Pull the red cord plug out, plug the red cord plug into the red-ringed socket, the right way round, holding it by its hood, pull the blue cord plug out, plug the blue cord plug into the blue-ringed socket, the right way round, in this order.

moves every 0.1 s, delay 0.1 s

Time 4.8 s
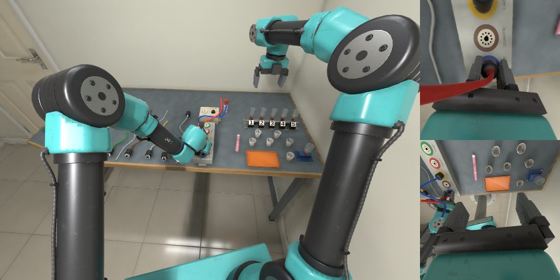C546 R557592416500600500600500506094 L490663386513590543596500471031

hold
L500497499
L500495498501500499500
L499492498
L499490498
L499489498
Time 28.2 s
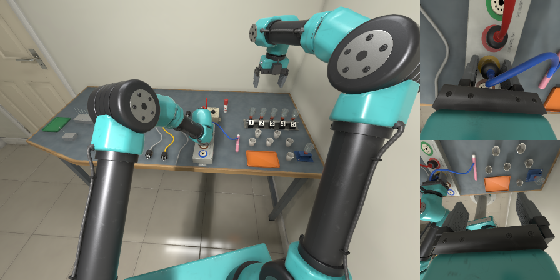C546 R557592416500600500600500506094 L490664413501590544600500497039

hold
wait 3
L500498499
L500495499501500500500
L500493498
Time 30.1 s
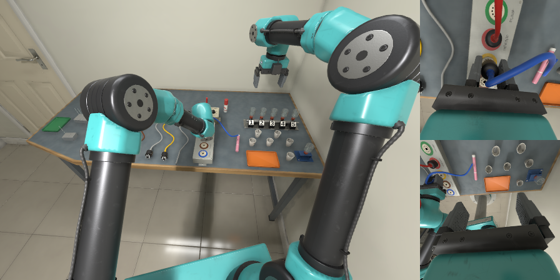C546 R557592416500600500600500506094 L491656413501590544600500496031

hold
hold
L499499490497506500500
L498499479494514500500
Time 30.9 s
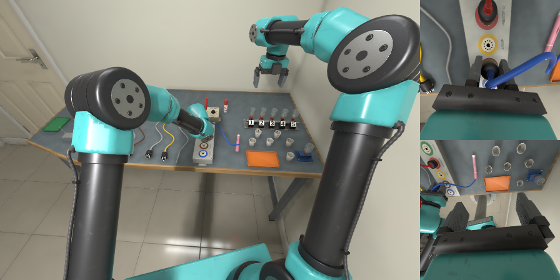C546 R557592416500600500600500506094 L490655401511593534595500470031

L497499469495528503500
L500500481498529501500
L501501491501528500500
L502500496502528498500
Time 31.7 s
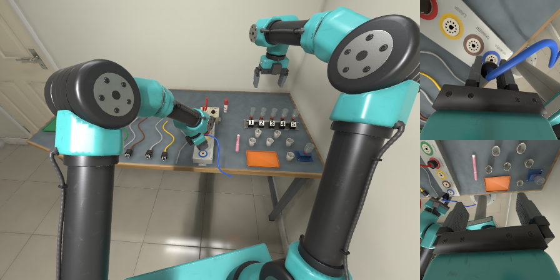C546 R557592416500600500600500506094 L490655386531594514543500410031

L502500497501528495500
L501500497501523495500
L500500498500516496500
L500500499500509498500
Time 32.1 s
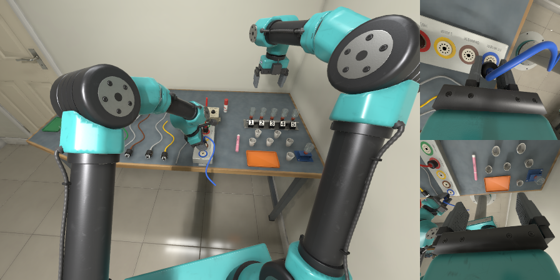C546 R557592416500600500600500506094 L491655385540591502505500400031

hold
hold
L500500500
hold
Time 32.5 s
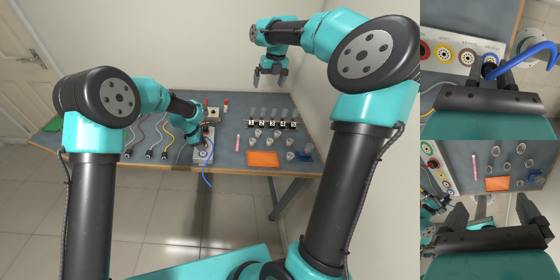C546 R557592416500600500600500506094 L491655385542591499497500400031

hold
hold
hold
L501501499499500495500
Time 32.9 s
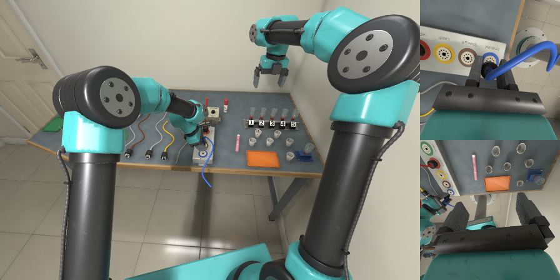C546 R557592416500600500600500506094 L491655385542591499497500400031

L502502497499500490500
L502504497499501489500
L501506498499501491500
L501507499
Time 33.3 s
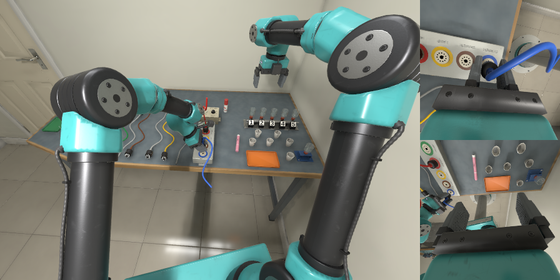C546 R557592416500600500600500506094 L491656384552585498497500400031

L500507500500500498500
L500507500
L499506500
L500505500
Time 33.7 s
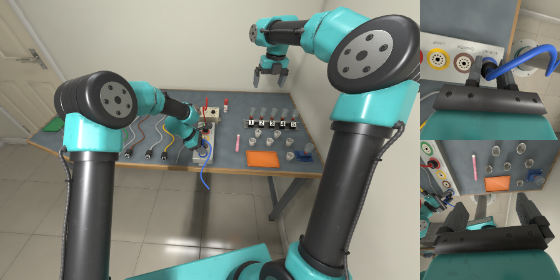C546 R557592416500600500600500506094 L492660384556583498496500400031

L500506500
L500506499
hold
hold
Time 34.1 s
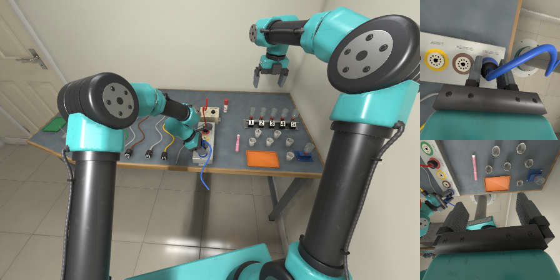C546 R557592416500600500600500506094 L492661384556583498496500400031

hold
L500507499
L500512499
L501515499
L501517499
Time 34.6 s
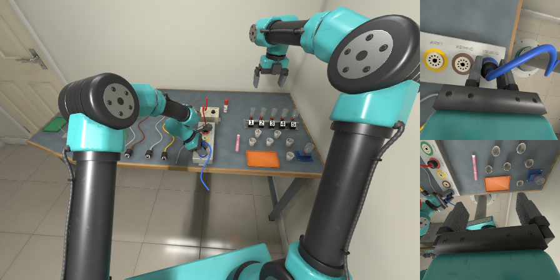C546 R557592416500600500600500506094 L492662384556583498496500400031

L501517499
L501513499
L500506499
L499499499
L499497499
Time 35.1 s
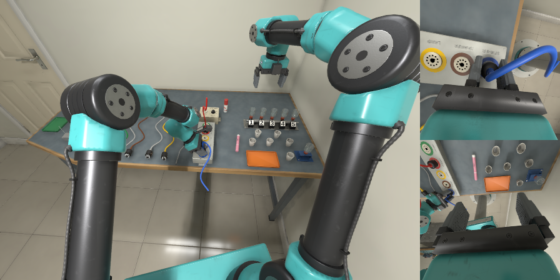C546 R557592416500600500600500506094 L492663384556583498496500400031

hold
hold
L499497499500499501517
hold
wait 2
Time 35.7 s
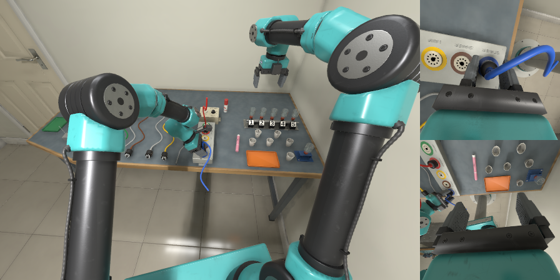C546 R557592416500600500600500506094 L491662384556583498497500400046

R500500500
hold
L496500501
L488500501
L477499501
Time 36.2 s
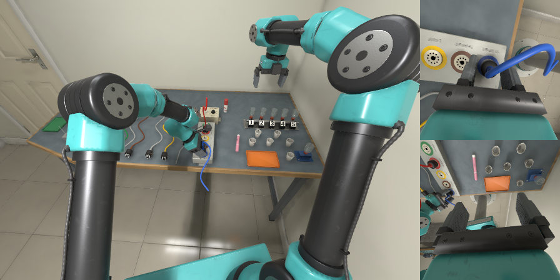C546 R557592416500600500600500506094 L490662384556583498497500400048

L469497502
L466486502
L469471501
L473463501
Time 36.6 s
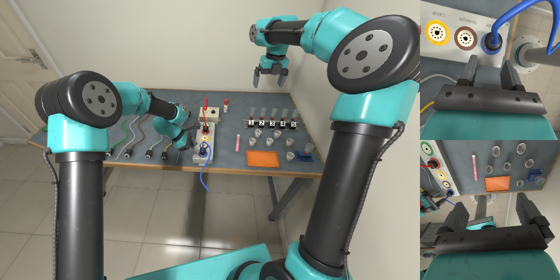C546 R557592416500600500600500506094 L477658384556583498497500400048

L479468502
L486479501
L494491500
hold
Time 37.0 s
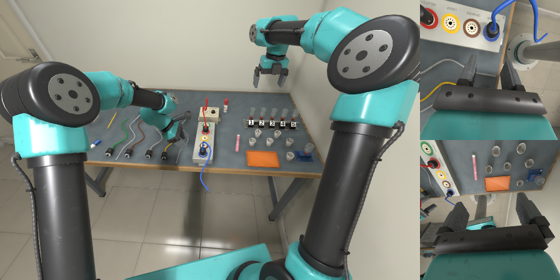C546 R557592416500600500600500506094 L469646384556583498497500400048

hold
hold
hold
hold
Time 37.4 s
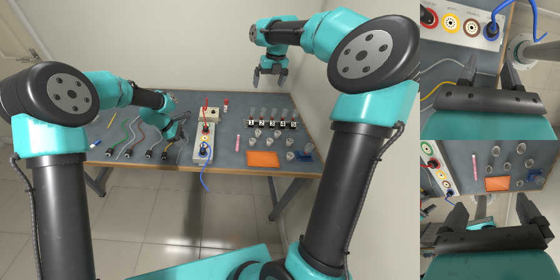C546 R557592416500600500600500506094 L469646384556583498497500400048

hold
hold
hold
hold
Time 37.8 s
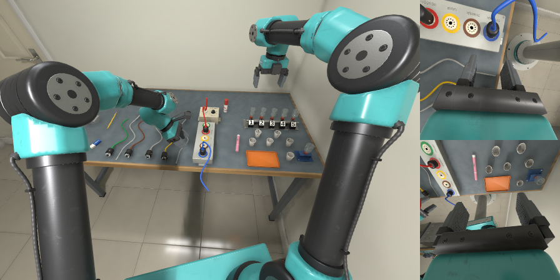C546 R557592416500600500600500506094 L469646384556583498497500400048

done
